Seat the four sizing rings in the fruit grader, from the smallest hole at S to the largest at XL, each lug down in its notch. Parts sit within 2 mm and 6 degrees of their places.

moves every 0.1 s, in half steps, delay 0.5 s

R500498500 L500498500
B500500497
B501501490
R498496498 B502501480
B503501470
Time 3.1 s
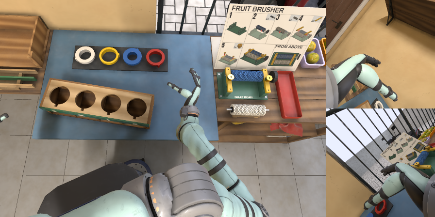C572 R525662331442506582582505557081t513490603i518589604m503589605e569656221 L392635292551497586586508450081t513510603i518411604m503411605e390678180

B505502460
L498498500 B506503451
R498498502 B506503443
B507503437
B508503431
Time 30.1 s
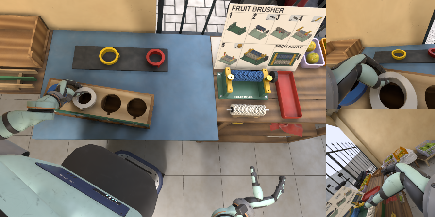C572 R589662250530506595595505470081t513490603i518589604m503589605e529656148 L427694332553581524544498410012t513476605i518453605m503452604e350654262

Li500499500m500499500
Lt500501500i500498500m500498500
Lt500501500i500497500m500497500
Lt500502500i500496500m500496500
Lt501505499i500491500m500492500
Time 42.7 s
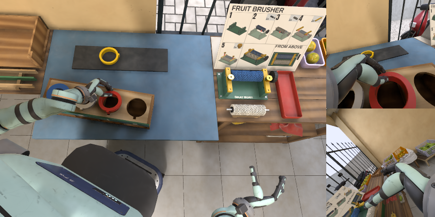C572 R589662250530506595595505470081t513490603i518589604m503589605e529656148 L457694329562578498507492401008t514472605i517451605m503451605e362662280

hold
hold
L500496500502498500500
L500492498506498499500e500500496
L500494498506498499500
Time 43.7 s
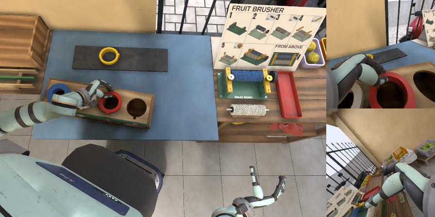C572 R589662250530506595595505470081t513490603i518589604m503589605e529656148 L458694328562578503504501400008t513472604i518451605m503451605e361661278

L500498500
hold
hold
Lt500496499i500503499m500501500
Lt500499500i500501500m500500501
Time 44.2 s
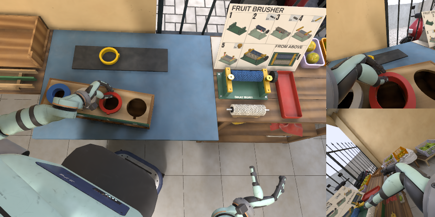C572 R589662250530506595595505470081t513490603i518589604m503589605e529656148 L457694328562579506504504400010t513473605i518450606m503450605e362662277

Lt500501500i500499500m500499500
Lt500501500i500498500m500498500
Lt500502500i500497500m500497500
Lt500503500i500497500m500496500
Lt500505500i500494500m500493500
Lt500504500m500492501
Lm500495501
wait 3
L497462510500494500500
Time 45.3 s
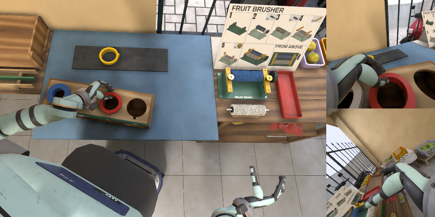C572 R589662250530506595595505470081t513490603i518589604m503589605e529656148 L458695328562579506504504400022t513478605i518444605m503443605e362662277

L494428523500488500500
L487442546500478500500m500501500
L481474568500470500500t500499500i500501500m500502500e528516517
L478494579498466500500e534518519
L476506581498464502500e538520516
L476516581500464502500e542520514
L478524579500464500500e544520514
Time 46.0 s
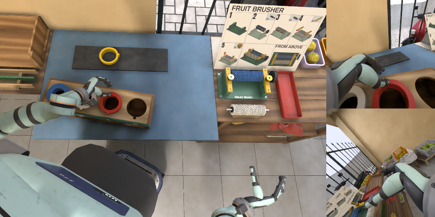C572 R589662250530506595595505470081t513490603i518589604m503589605e529656148 L456685332561579510511504401023t513478605i518443605m503442606e364663279

L477532575500464500500
L477538573500464502500
L479540572500466502500
L481542570500466500500
L479542570500464500500e553506529
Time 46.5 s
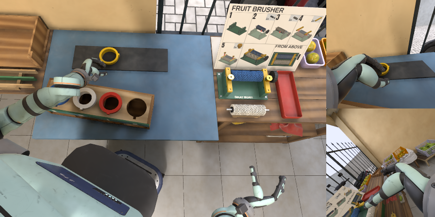C572 R589662250530506595595505470081t513490603i518589604m503589605e529656148 L449687356554579529545502411021t513477605i518444605m503444605e374668284

L479542570498464500500e554502537
L479542570498464500500e558498538
L481540566500466500500
L489526547500476500500
L492512525500488500500
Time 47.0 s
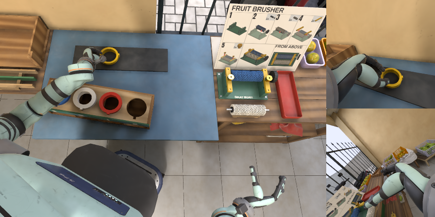C572 R589662250530506595595505470081t513490603i518589604m503589605e529656148 L443699376542579544571501430021t513477605i518444605m503444605e388672289

L495502509
hold
hold
hold
L498520498500498502500
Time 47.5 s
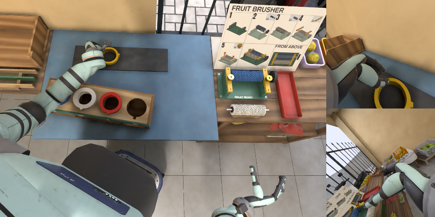C572 R590662250530506595595505470081t513490603i518589604m503589605e529656148 L439708391531580551586499449021t513477605i518444605m503444605e400670298

L496542498
L496540498500498500500
L498530498
L500514498
L500502498
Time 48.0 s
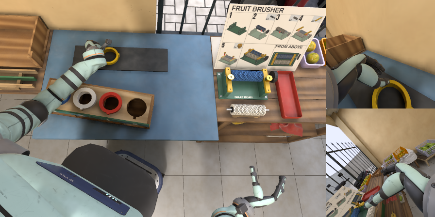C572 R589662250530506595595505470081t513490603i518589604m503589605e529656148 L438709391530580552586500450021t513477605i518444605m503444605e400670298

hold
Lt500495500i500506500m500506500
hold
Lt500495500i500506500m500506500
Lt500495500i500506500m500506500
